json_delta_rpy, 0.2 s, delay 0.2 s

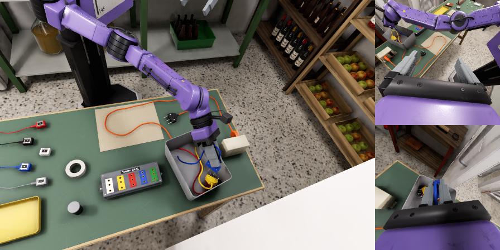R 826 -404 179, 71 -42 -57, -15 -88 46, 14. L 499 30 358, -12 -84 -54, -97 22 -14, 94. Camera 773 -722 792, -12 53 -84, 88 45 16

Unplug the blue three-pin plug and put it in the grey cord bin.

{"right": {"position": {"x": -9.4, "y": -8.5, "z": -25.6}, "rotation": {"roll": -2.1, "pitch": 2.7, "yaw": -0.5}, "grip": 0.00}}
